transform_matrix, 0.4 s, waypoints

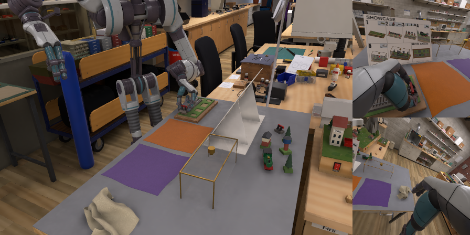R 545 -630 1254, 0 0 -100, 100 0 0, 119, tips 21 -14 152, 30 130 154, 6 130 155. L 468 -4 904, 24 -52 -82, -91 -42 0, 19, tips 22 -31 153, 23 -85 155, 9 -56 79. Base. Camera 1547 -831 1506, -73 52 -44, 59 80 -3
right matrix: -0.001 1.000 0.002 0.545 1.000 0.001 -0.001 -0.630 -0.001 0.002 -1.000 1.254; gripper: 0.119; thumb: 0.021 -0.014 0.152; index: 0.030 0.130 0.154; middle: 0.006 0.130 0.155
left matrix: 0.346 -0.906 0.243 0.468 -0.745 -0.423 -0.516 -0.004 0.570 -0.002 -0.822 0.904; gripper: 0.019; thumb: 0.022 -0.031 0.153; index: 0.023 -0.085 0.155; middle: 0.009 -0.056 0.079
base: 0.000 0.000 0.000

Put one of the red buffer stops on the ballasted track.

left matrix: 0.346 -0.906 0.243 0.468 -0.745 -0.423 -0.516 -0.003 0.570 -0.002 -0.821 0.900; gripper: 0.004; thumb: 0.022 -0.039 0.151; index: 0.024 -0.077 0.153
